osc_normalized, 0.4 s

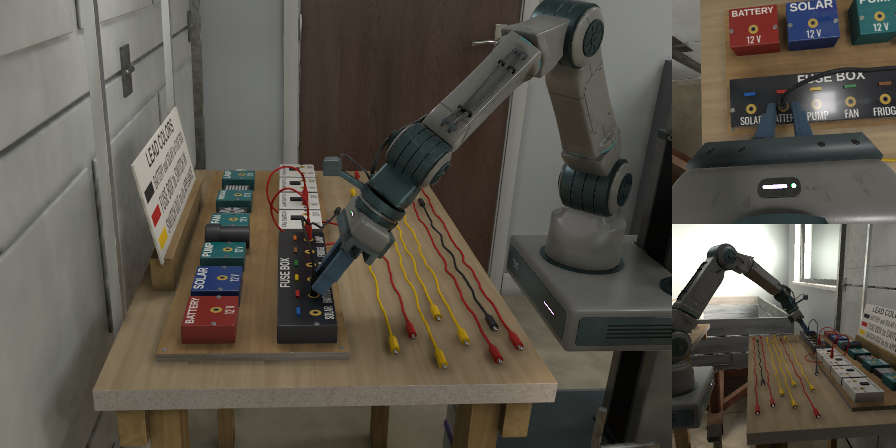R 616 358 843, 56 0 -83, 0 -100 0, 22. Base. Camera 672 1223 1266, -8 -93 -36, -100 7 3

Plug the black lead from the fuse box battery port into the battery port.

[-0.151, -0.078, 0.263, -0.065, 0.066, 0.091, 0.60, 0.000, 0.000, 0.000]
